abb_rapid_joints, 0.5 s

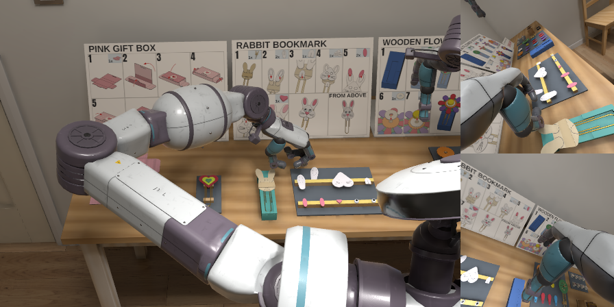R joints 137 38 -75 115 71 -97 73, 704 -50 293, 0 0 -100, 100 0 0, 119, tips 21 -14 152, 30 130 154, 6 130 155. L joints -32 113 61 113 118 -47 -40, 655 253 52, 0 -1 -100, -31 95 0, 7, tips 24 -39 134, 26 -78 136, 9 -54 93. Torso joints 289. Base. Camera -373 231 1049, 72 13 -68, 17 -99 -1
T_ROB_R: MoveAbsJ [136.9,38.4,-74.7,115.0,71.2,-97.1,72.7], vmax, fine, tool0;
T_ROB_R: g_MoveTo 119.0;
T_ROB_R: Set_thumb [21.3,-13.6,151.9];
T_ROB_R: Set_index [29.9,129.6,153.6];
T_ROB_R: Set_middle [5.7,130.2,154.5];
T_ROB_L: MoveAbsJ [-32.5,112.6,60.6,113.3,117.6,-47.4,-40.1], vmax, fine, tool0;
T_ROB_L: g_MoveTo 7.1;
T_ROB_L: Set_thumb [23.9,-38.6,133.6];
T_ROB_L: Set_index [26.4,-78.2,135.7];
T_ROB_L: Set_middle [8.6,-54.1,92.7];
Set_torso [289.4];
Set_base [0.0,0.0,0.0];

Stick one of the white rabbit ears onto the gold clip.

T_ROB_R: MoveAbsJ [136.9,38.3,-74.7,115.0,71.3,-97.1,72.8], vmax, fine, tool0;
T_ROB_L: MoveAbsJ [-38.8,124.7,64.3,104.8,125.8,-49.4,-54.4], vmax, fine, tool0;
T_ROB_L: g_MoveTo 13.1;
T_ROB_L: Set_thumb [24.0,-34.7,133.6];
T_ROB_L: Set_index [26.0,-82.0,135.5];
T_ROB_L: Set_middle [8.5,-54.3,92.5];
Set_base [0.0,-0.1,0.0];
